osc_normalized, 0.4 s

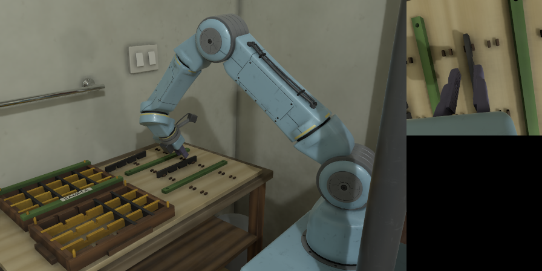R 598 -35 65, 1 -58 -81, -100 -1 0, 21. Base. Camera -173 700 500, 64 -69 -33, -73 -68 -1

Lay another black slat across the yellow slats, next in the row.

[0.007, 0.006, -0.097, 0.000, 0.000, 0.000, 0.42, 0.000, 0.000, 0.000]
